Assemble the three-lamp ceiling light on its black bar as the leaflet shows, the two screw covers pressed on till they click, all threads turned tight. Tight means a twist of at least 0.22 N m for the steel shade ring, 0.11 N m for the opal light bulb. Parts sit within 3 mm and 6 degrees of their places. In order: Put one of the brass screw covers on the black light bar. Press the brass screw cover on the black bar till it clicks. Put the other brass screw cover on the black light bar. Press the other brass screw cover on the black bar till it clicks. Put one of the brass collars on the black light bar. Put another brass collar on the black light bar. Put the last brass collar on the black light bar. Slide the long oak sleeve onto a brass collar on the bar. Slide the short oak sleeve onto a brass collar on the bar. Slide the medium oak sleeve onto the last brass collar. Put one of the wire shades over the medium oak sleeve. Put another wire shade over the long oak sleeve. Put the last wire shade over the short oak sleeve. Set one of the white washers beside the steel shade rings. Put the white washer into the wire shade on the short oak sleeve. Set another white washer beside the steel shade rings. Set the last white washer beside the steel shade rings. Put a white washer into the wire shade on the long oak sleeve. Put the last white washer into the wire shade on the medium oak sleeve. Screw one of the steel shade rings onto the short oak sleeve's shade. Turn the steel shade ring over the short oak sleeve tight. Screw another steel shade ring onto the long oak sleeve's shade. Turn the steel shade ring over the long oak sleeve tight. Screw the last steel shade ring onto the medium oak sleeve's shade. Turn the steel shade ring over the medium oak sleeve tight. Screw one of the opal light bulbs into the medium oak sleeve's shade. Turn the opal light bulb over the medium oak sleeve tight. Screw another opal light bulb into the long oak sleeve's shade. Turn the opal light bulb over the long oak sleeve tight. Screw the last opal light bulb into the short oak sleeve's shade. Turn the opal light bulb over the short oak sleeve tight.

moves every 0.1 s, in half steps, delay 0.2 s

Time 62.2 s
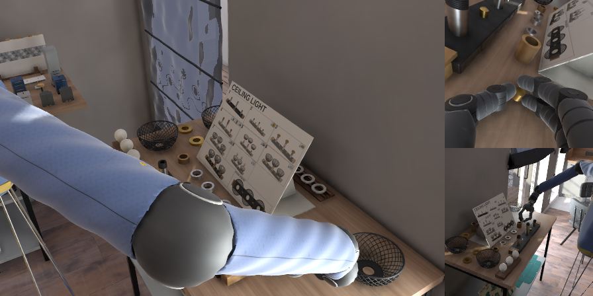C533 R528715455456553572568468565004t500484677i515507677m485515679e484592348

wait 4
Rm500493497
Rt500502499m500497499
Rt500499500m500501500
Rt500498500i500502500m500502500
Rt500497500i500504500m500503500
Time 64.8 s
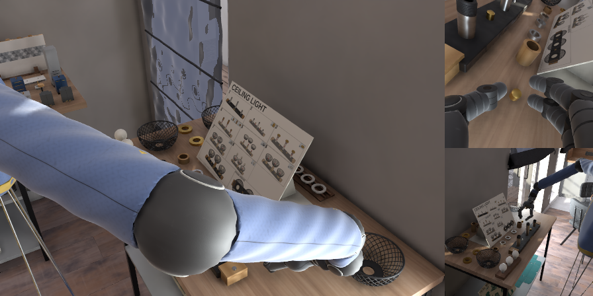C533 R529711453453560565557465574029t500473677i515524678m485524678e486585350

R498486501489472475500e522478534
R497488503488472476500e519484534
R498488504488472476500e520478536
R497488505488472476500e518486530
R497484505489470475500e515488524
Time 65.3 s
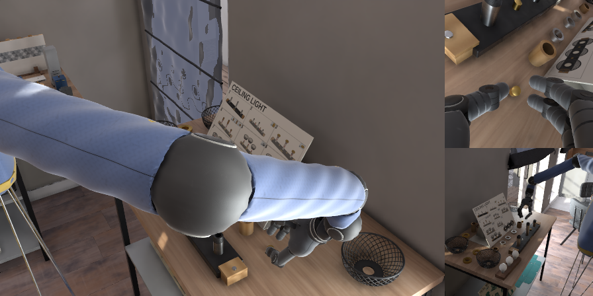C533 R529709453455576547528462588027t500474677i515524678m485524678e490578356

R495488504490472477500e512484524
R495488504489472478500
R495488504488472476500
R495488507489472475500e509490516
R495488504489474475500e505500506
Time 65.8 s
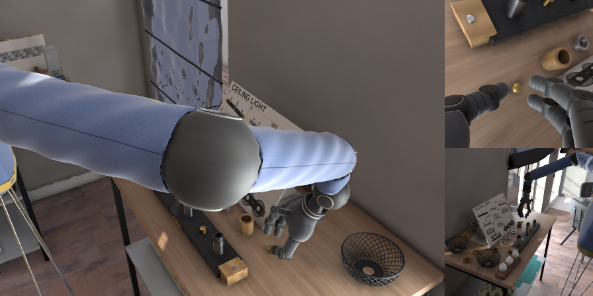C533 R529706454464589528495468595027t500475677i515524678m485524678e493572361

R495488504490474477500
R494488505490472477500
R494488508489472475500
R492490507488474476500
R491492508488474476500
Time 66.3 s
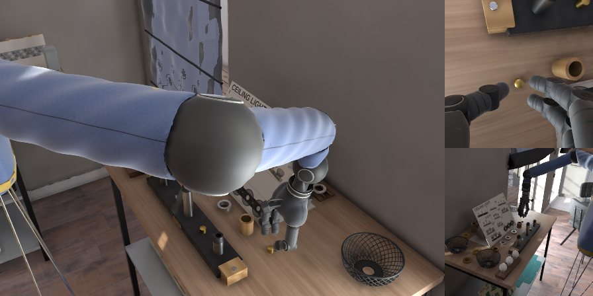C533 R529704454482598510462483591027t500475677i515524678m485524678e493568363

R491498508490474477500
R491500508490474477500e505504509
R492498507493480482500e503514503
Re501512502
hold
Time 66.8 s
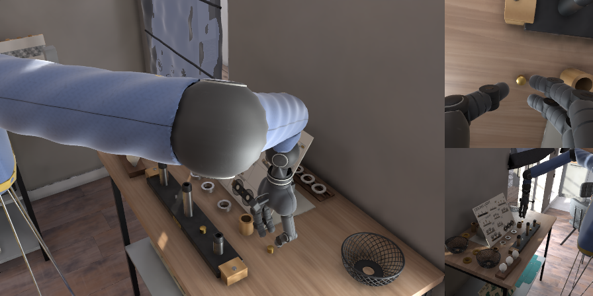C533 R528704456500600500441499581027t500475677i515524678m485524678e495567366

R497496500499500498500
hold
R496498501
R497508503
R495524504
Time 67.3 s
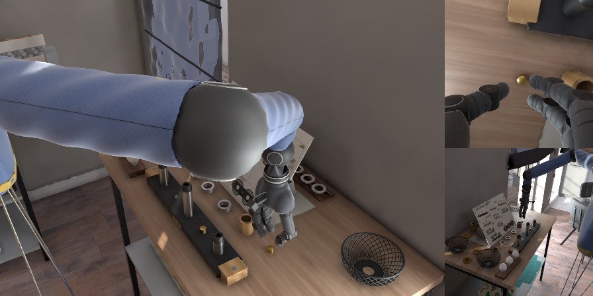C533 R528704456500600500441500581027t500475677i515524678m485524678e495567366

R495536504
R496542501
R497536500
R497524503
R496514501
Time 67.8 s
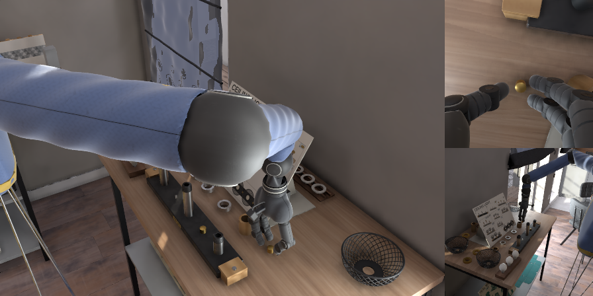C533 R528714456500600499441500581027t500475677i515524678m485524678e496572369

hold
Rm500499500
Rt500502500i500499500
Rt500505498i500496499m500496499
Rt500508498i500494499m500495499
Rt500507498m500495499
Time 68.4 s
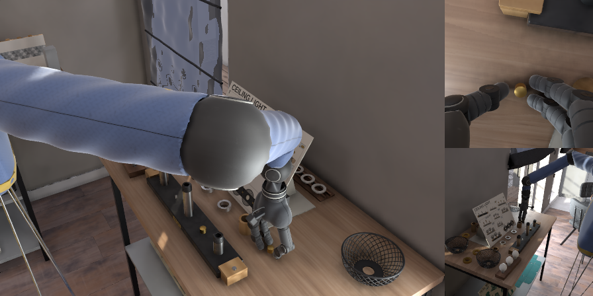C533 R528716456500600500441500581026t500475676i515524678m485523678e496574369

Rt500505499i500496499m500496499
Rt500501502i500498501m500498501
Rt500500502i500498501m500498501
Rt500501502m500498501
Rt500503501i500496501m500496501
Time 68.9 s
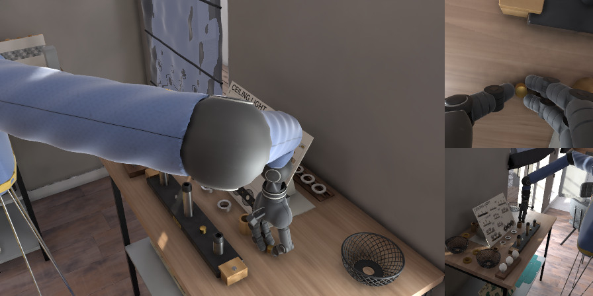C533 R528716456500600500441500581013t500483675i515518677m485518677e496574369

Rt500504500i500496500m500496500
Rt500505500i500495500m500495500
Rt500500499i500495500m500500499
Ri500495500
Ri500495500
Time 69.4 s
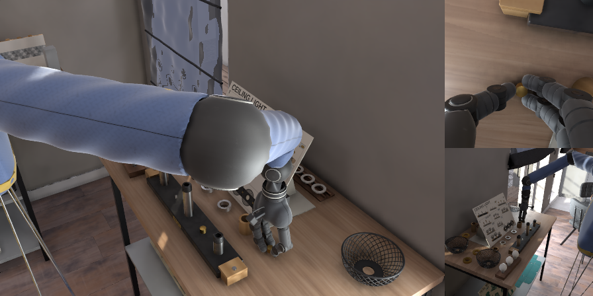C533 R528716456500600500441501581007t500484677i515512678m485516678e496574369

Rt500502500i500499500m500498500
Rt500505498i500498498m500496499
Rt500508497i500496497m500494498
hold
R497496500
